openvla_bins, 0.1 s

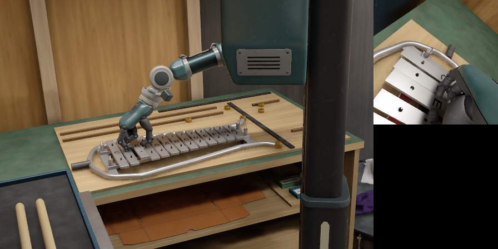R -147 72 1626, 10 94 34, -93 21 -29, 11, tips 17 29 107, 18 64 108, 6 45 63, -10 43 56, -22 41 51. Base. Camera 692, -5 -93 -37

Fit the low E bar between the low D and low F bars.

128 128 128 128 128 128 0 128 128 128 128 128 128 128 128 128 128 128 128 128 128 128 128 128 128
